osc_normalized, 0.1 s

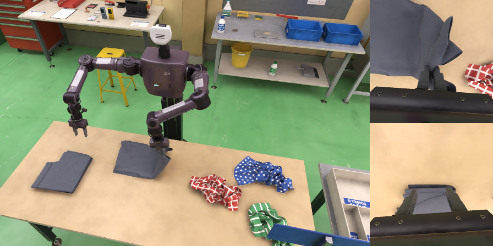R 421 -515 940, 17 0 -98, 1 100 0, 59. L 477 67 956, 0 13 -99, -6 99 13, 8. Base. Camera 1396 371 2217, -69 -12 -72, -19 98 1

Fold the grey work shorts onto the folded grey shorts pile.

[0.000, 0.000, 0.000, 0.000, 0.000, 0.000, -0.08, -0.005, -0.049, 0.019, 0.000, 0.000, 0.000, 0.87, 0.000, 0.000, 0.000]
